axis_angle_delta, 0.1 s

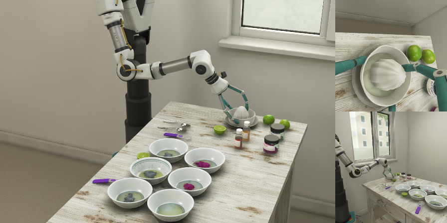R 682 -15 56, 46 43 -78, 88 -36 32, 90, tips 0 -61 198, 22 16 199, -56 35 199. Camera 1860 -1783 1064, -61 66 -43, 74 67 -1

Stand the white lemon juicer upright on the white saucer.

position: 0.0 0.0 0.0; gripper: 4.8; thumb: 0.0 -1.7 -0.1; index: -0.3 -0.2 -0.2; middle: -0.5 0.3 0.1
